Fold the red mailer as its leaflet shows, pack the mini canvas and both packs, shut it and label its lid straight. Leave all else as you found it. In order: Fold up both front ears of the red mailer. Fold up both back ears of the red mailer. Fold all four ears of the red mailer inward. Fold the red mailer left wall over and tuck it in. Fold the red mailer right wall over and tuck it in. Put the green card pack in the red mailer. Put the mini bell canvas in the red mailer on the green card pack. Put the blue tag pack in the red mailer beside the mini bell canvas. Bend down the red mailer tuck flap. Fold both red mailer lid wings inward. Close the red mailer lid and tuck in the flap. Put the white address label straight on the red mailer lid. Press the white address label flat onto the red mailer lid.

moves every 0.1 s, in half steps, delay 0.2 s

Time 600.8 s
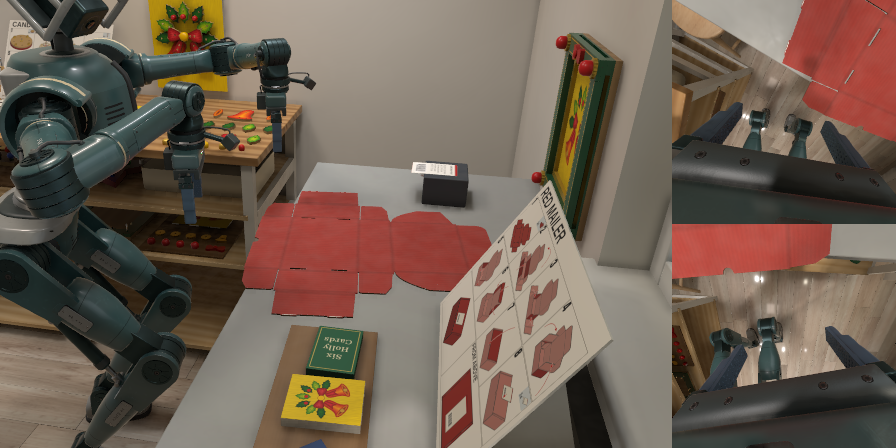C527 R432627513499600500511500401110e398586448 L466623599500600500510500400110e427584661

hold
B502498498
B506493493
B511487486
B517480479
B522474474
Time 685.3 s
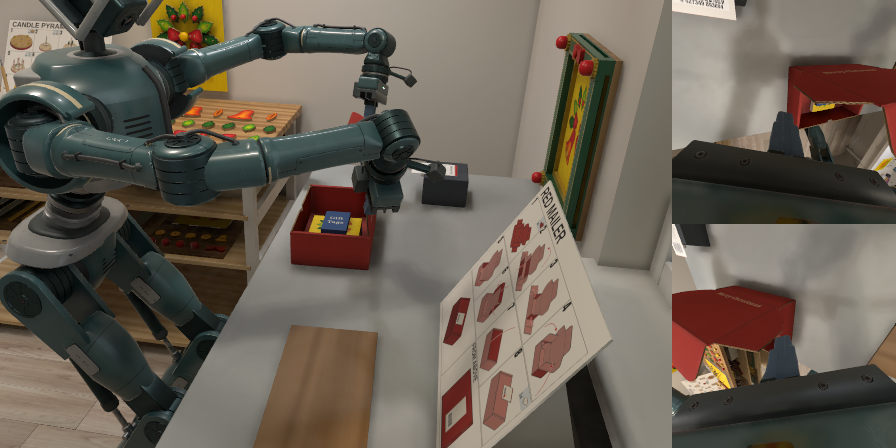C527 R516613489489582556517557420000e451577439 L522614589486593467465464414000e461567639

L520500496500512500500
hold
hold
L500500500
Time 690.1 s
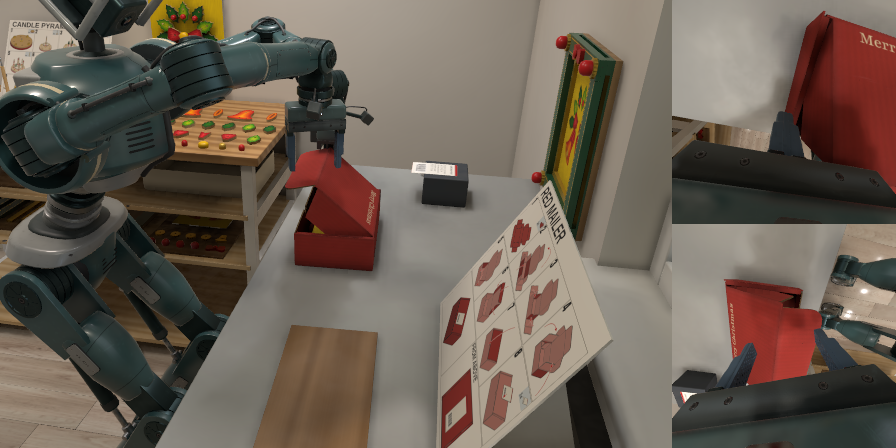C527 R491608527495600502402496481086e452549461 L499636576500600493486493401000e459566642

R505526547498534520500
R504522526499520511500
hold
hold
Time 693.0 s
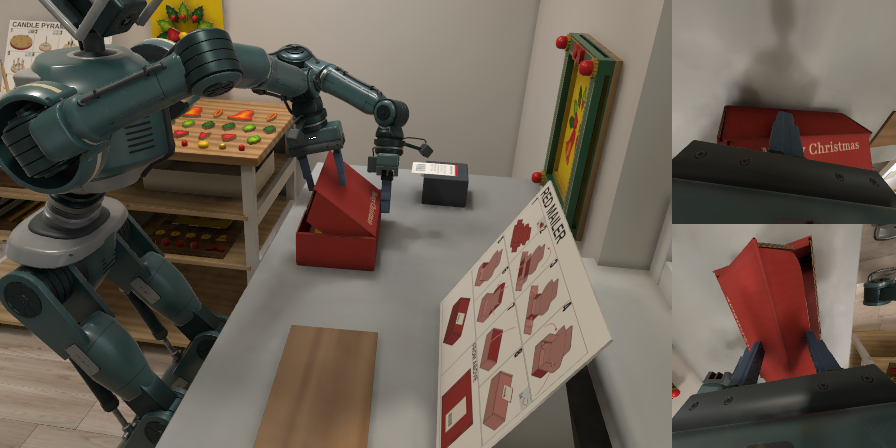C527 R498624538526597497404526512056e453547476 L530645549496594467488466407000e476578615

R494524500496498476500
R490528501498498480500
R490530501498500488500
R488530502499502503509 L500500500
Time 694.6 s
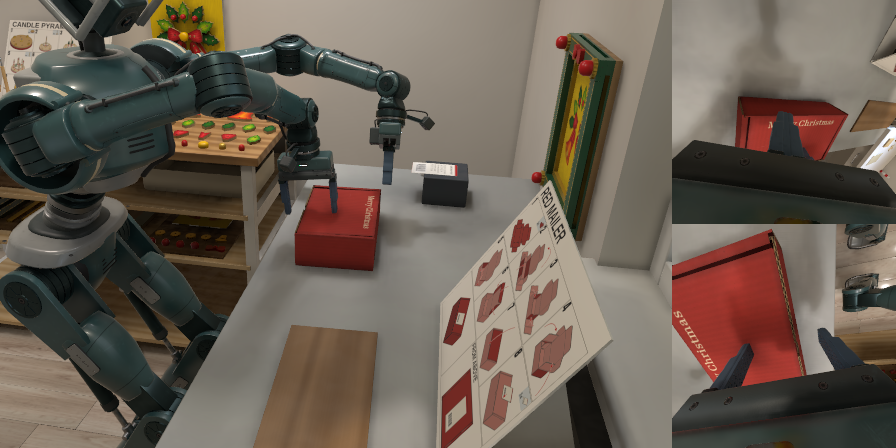C527 R489640539510599499401510513091e457556476 L531631556495591458489458410000e472573623

hold
hold
hold
hold
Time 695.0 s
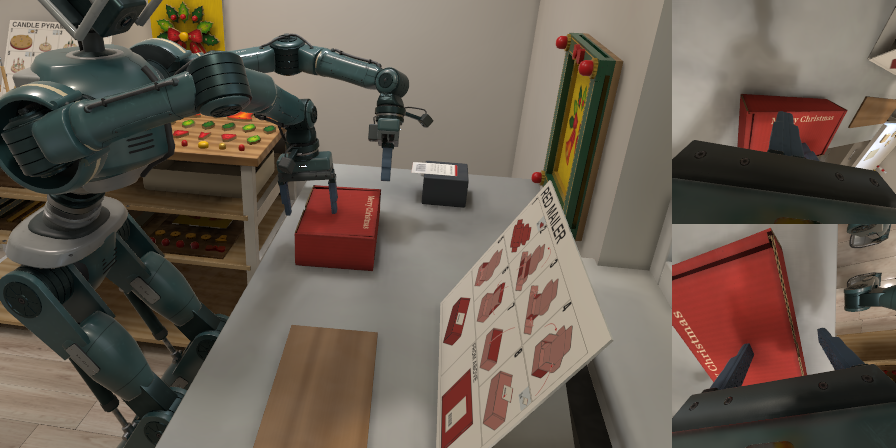C527 R489640539511599499401512513091e457556476 L530630558494590457488456411000e472574625

L503502501
hold
hold
L502502499
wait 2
R498492501 L504502513508510491535
R499470498502498506500 L507504527513522483500
R510450492503486501500 L510504537517532475500
R518448486505472496500 L509502539520536472500
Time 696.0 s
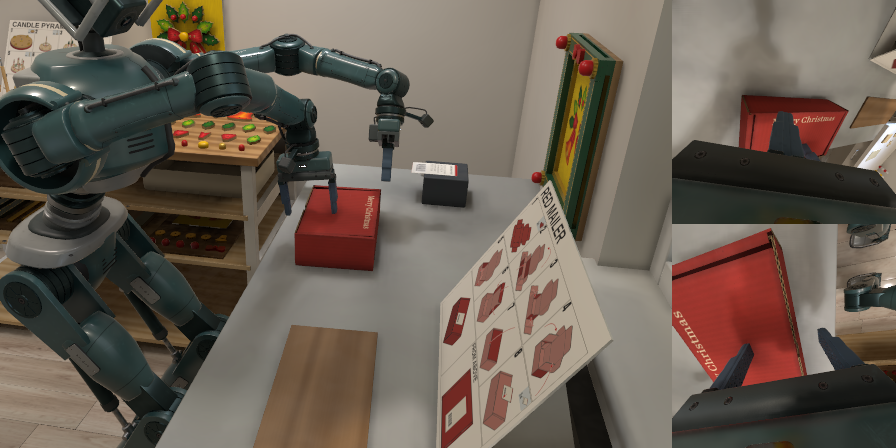C527 R489639539511599498401511513091e457556476 L531630559495591459485458410000e472573625

R527466479506462494500 L512504542524538469500
R532484475508458491460 L512504542524538469500e485480520
R532494475507456489460 L512502542522538470500
R532496475507454489460 L512502542522538470500
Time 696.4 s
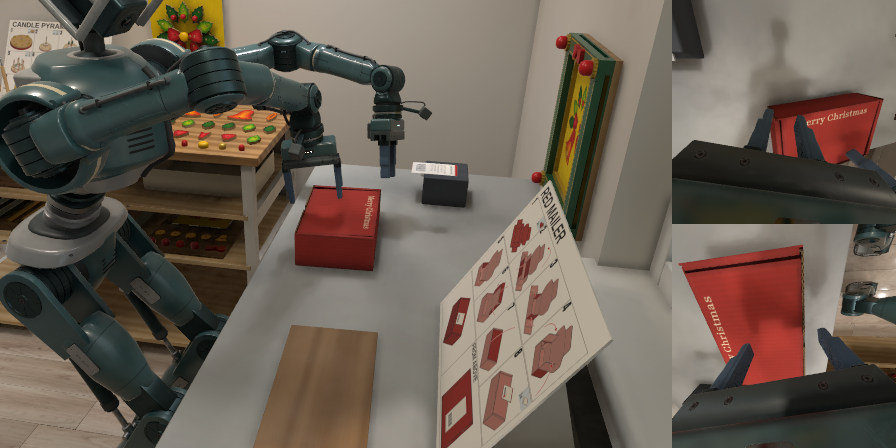C527 R492630536512599504401513495091e455553469 L533631567505596472456477413035e470572628

R530498476507454489460 L514504542522538472500
R532498475507454489460 L513502540524538471500
R530498476507454489460e495522459 L513500540524538469500
R530498476507456489460e494522462 L513500540522538470500
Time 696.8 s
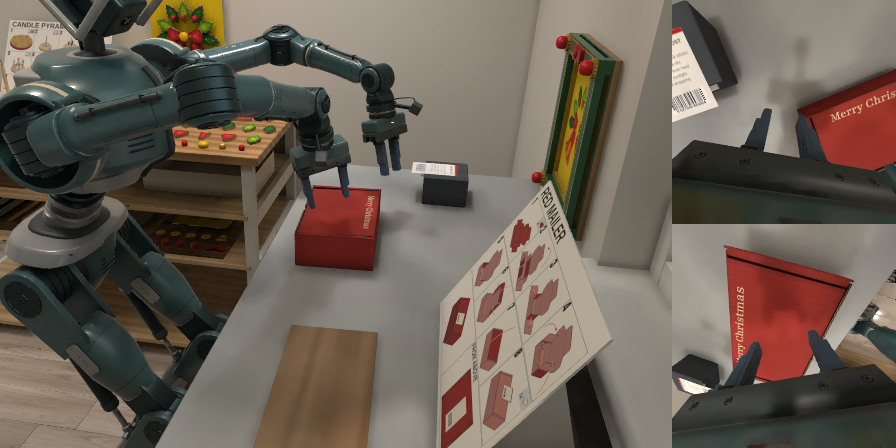C527 R499629530517597514409521464061e455557459 L536631576520597485430503428035e467569633

R530498476508456491460e495526464 L513502540522536470500
R531498473508454491466 L513500540522536470500
R529498474507454489500 L512498538522538470500
R527498474507454489500 L514498537522538470500
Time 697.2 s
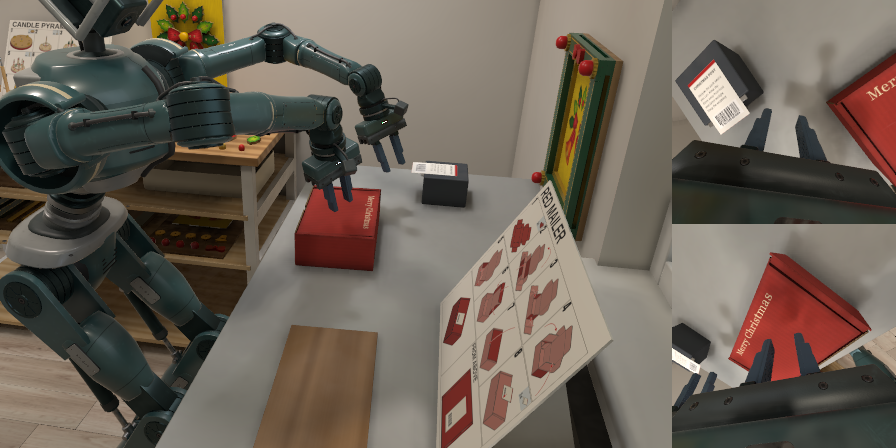C527 R506628525517595526427530438025e454562451 L538631585539592492417531453035e462569639

R528498476507456489500 L515500539522538470500
R529498474507456489500 L517502541522536470500
R529498474507454489500 L523504545524536469500e468508530
R527498474507456489500 L530506547522534470500
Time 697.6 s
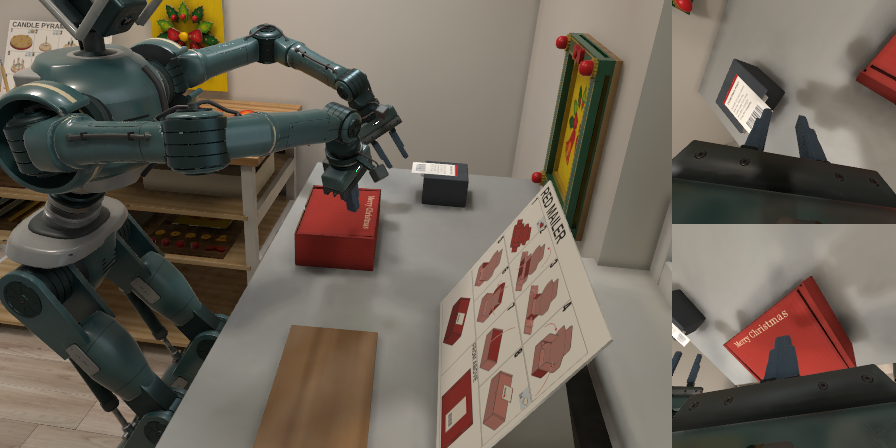C527 R512628520514592537454539420000e453569446 L541631593556582493418555484035e455571646

R521500481506464492500 L538512545513522475500
R514500485503474495500 L540520539503510484500
R508498493501484497500 L527514525
L509504510499500498500
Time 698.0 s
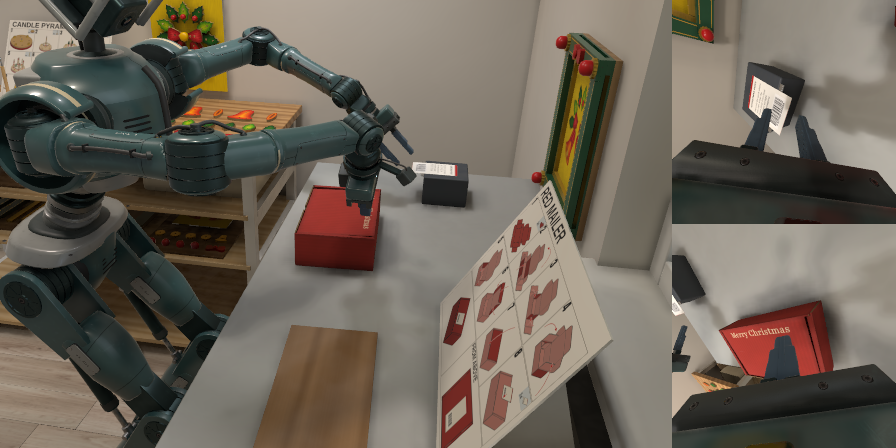C527 R517627515507589546483546413000e453576445 L548633602570570489430571510035e450574651

L500500500
hold
hold
hold
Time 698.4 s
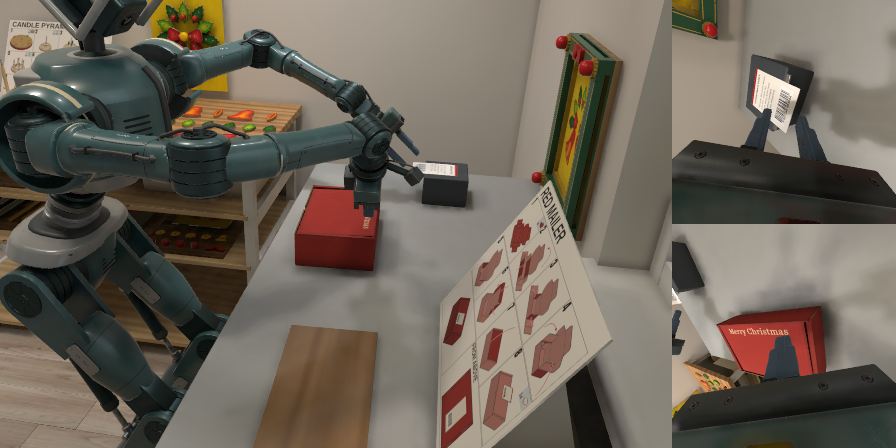C527 R518627514505588547489547412000e454577446 L551634605572568488433573511035e450575651

L499498498
hold
hold
hold
L509512495500502500500
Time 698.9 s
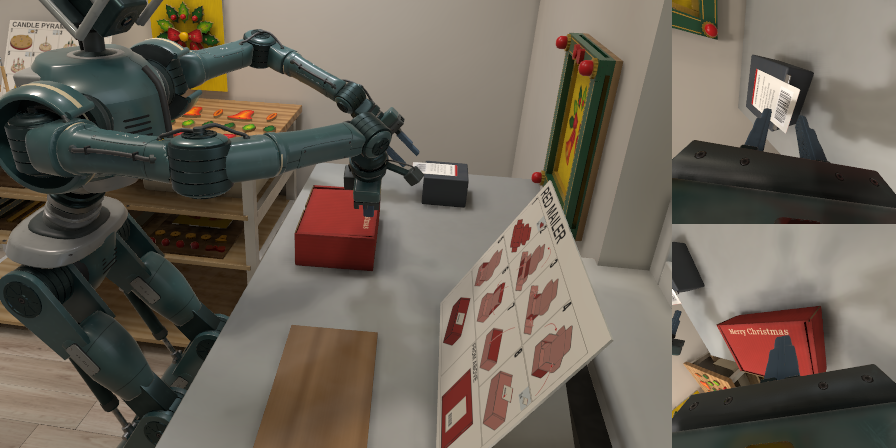C527 R518627514505588547489547412000e454577446 L551634605572568488433573511035e450575651

L518522492500502500495
L520522491500502500500
L517510494500502500484
L514492498
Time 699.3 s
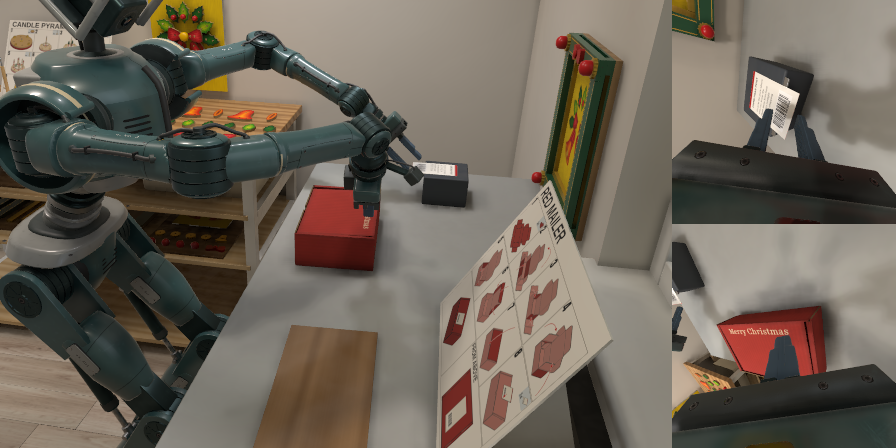C527 R518627514505588547489547412000e454577446 L553637604572568487433573512030e452576650

L515476499
R502502499 L515478499499498498484
hold
hold
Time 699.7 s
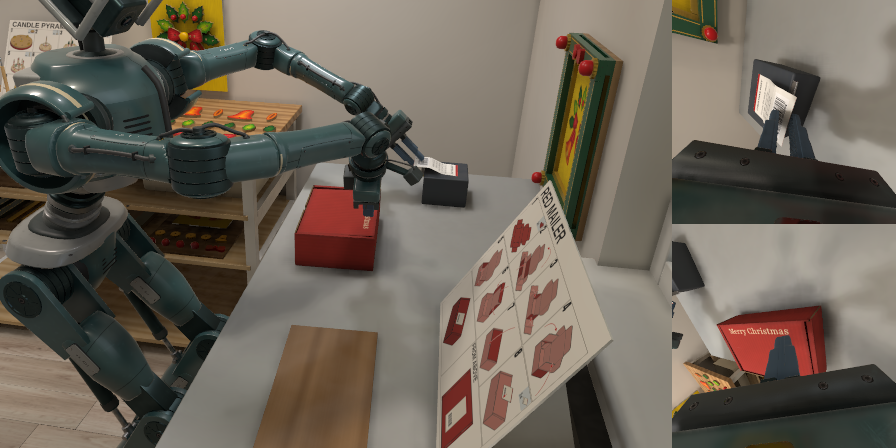C527 R518627514505588547489547412000e454577446 L556635603572568487433573512011e454575648

hold
hold
hold
hold
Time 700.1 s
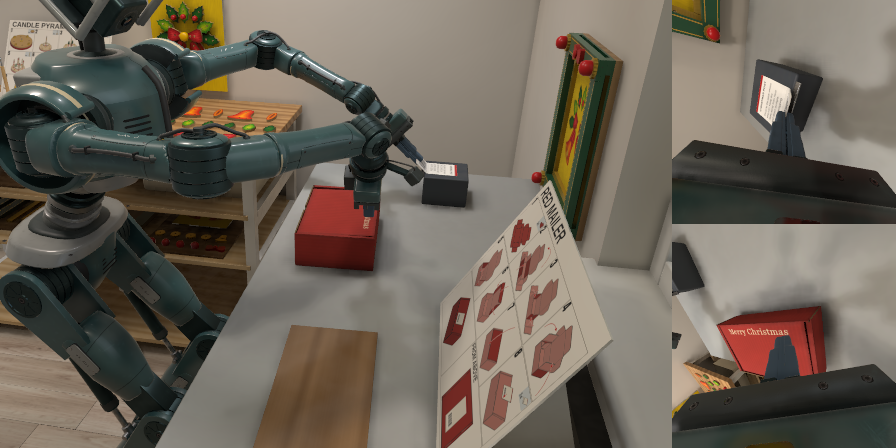C527 R518627514505588547489547412000e454577446 L556635603572568487433573512000e455575648

hold
L502476499
L501446497
L494416487e490466503
L479406473
L454430448
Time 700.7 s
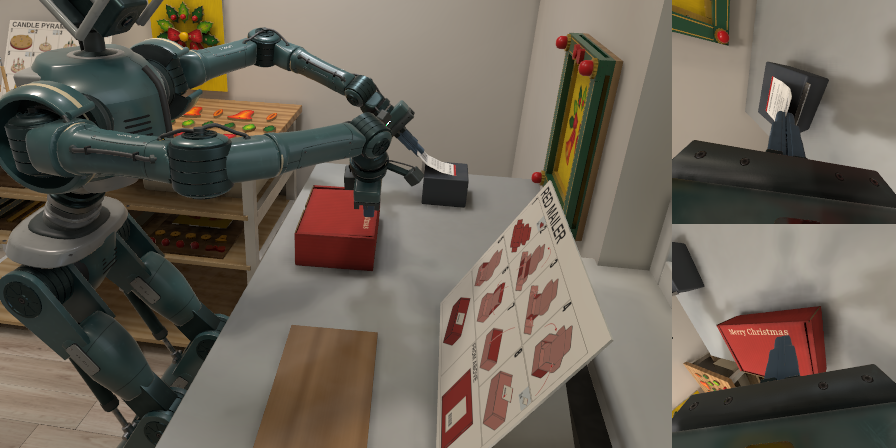C527 R518627514505588547489547412000e454577446 L556627603572568487433573512000e454573648

L430466428501498502500
L418490417
L415496412500496500500
L415498412e515484482
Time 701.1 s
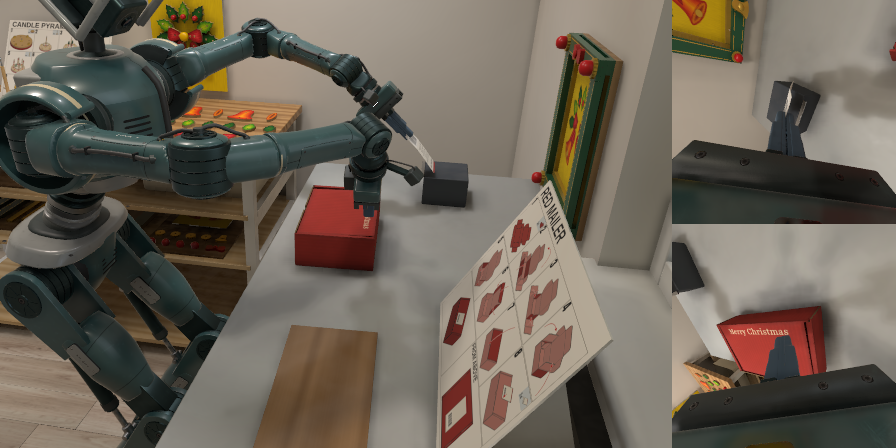C527 R518627514505588547489547412000e454577446 L545615591572568488433573511000e451568649

L415500412500498500500
L415500412500498500500
L415500414500496500500
L415500414
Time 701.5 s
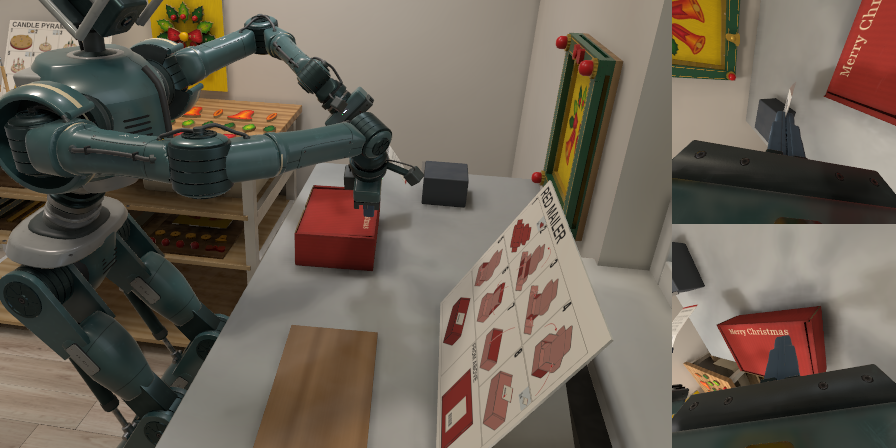C527 R518627514505588547489547412000e454577446 L527614572573568489433574510000e454565646

L418502411501498502500e550470427
L430504403501498502500e557468404
L446510398e558478387
L465514406e548492396
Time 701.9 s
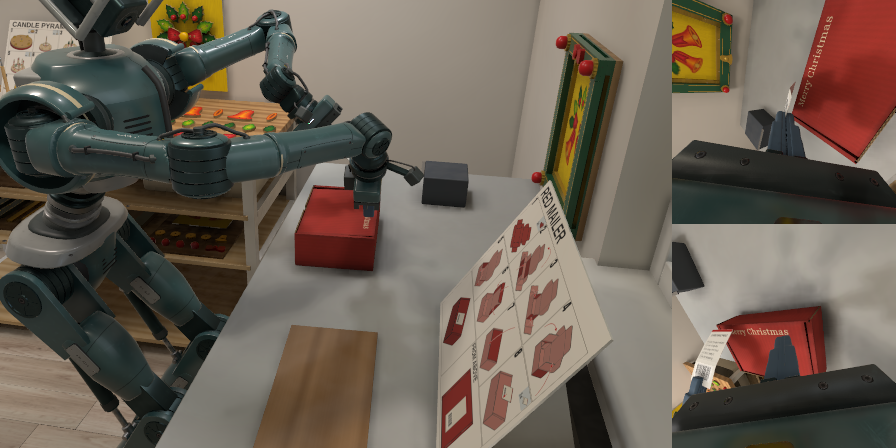C527 R518627514505588547489547412000e454577446 L509614554573568491433574509000e463561635

L484514425e532500418
L495508458
hold
hold
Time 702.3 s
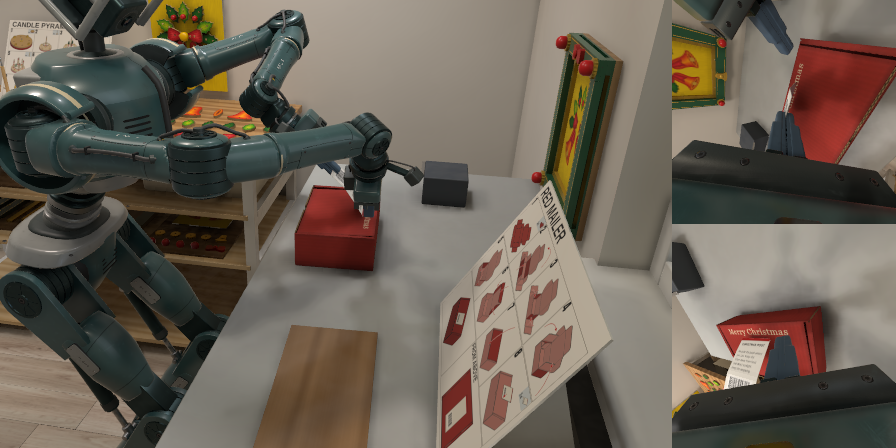C527 R518627514505588547489547412000e454577446 L503617536573568492433573508000e473558613

hold
hold
hold
L496518501
R499502504 L490534501
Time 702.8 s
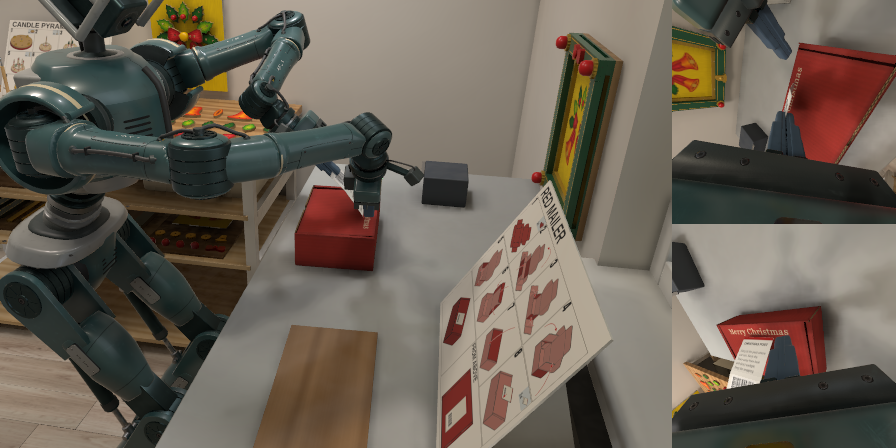C527 R518627514505588547489547412000e454577446 L503617535573568491433573508000e474558612

R497506524 L482544502
R493512551 L475546502
R489520575 L474548504
R487524588 L478546503
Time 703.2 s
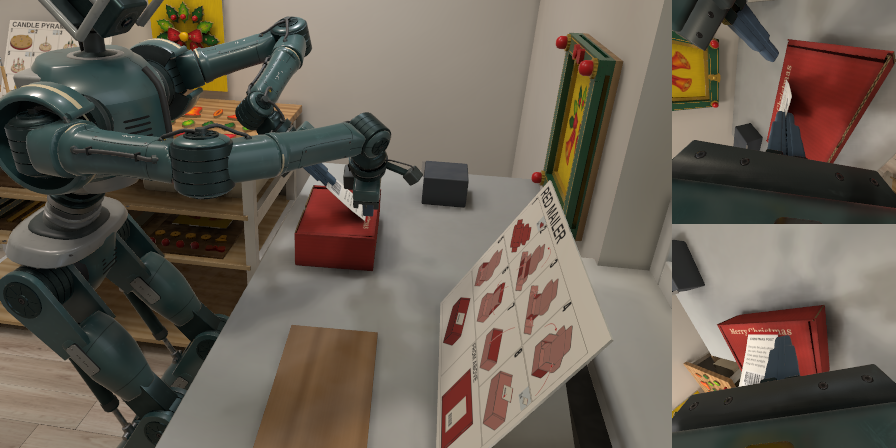C527 R518628517505588547489547412000e454577447 L500624535573568491433573509000e475561610

R487522578 L484540503
R490520554501500497500e507502535 L490530501e506512485
R496522527 L496516501
R497522509
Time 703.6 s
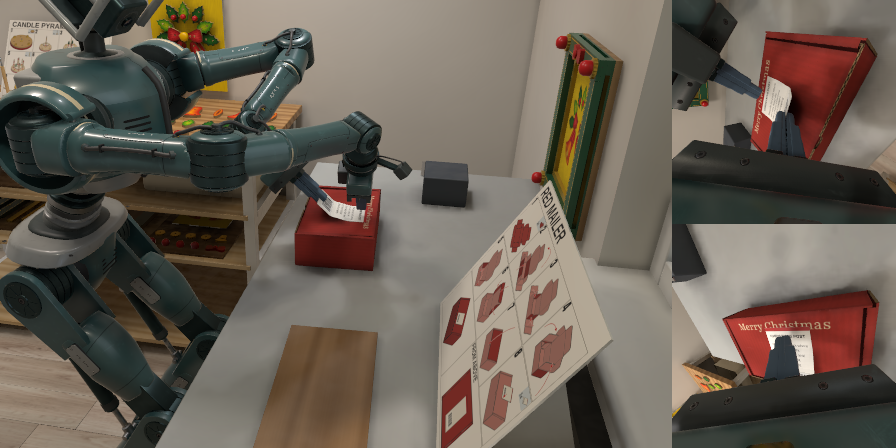C527 R515633533505589546489547412000e458579456 L496633536573568491433573508000e477567608

R500522500
R500516500 L500500500500500500520
R502512499
L500500500
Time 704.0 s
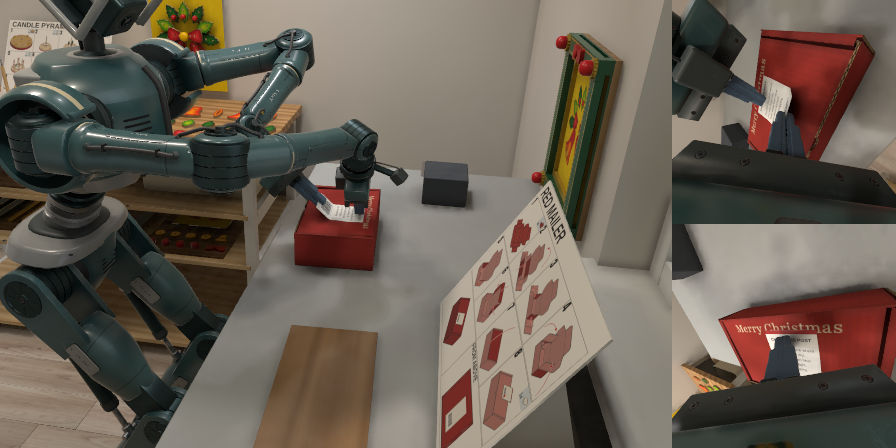C527 R515637536506588547490547413000e458580458 L495634536573568491433573508001e477567607

hold
hold
hold
hold
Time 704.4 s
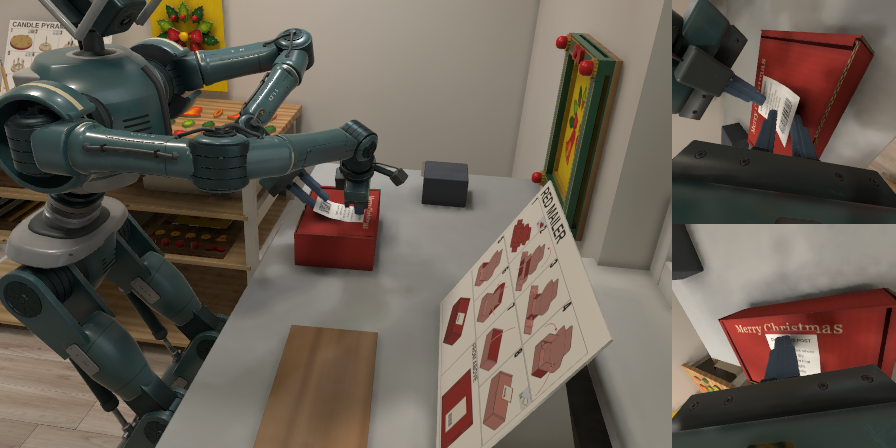C527 R515637536506588547490548413000e458581458 L495634536573568491433573508020e477567607

hold
L503502501
L504502501
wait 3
L480488504
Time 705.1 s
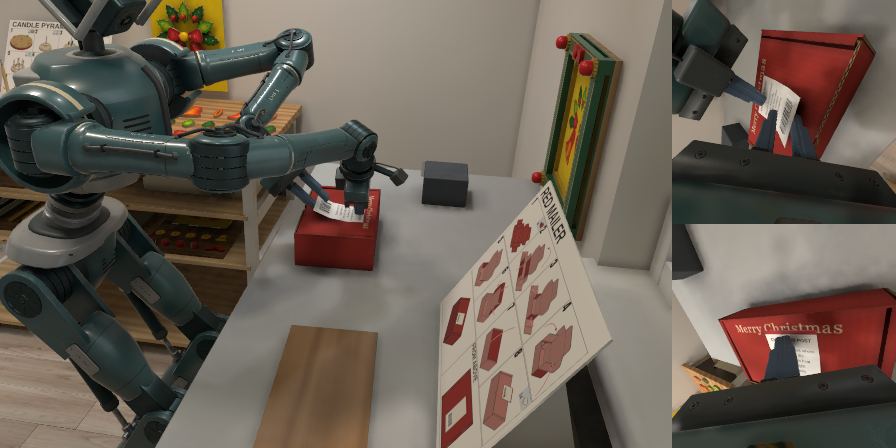C527 R515637536506588547490548413000e458581458 L496634536573568491433574508020e477568607

R500508500 L461478510501500502500
R497498499 L463472535501500510500
R490486501 L481470563502498518500
R464486505 L499472580502500525500
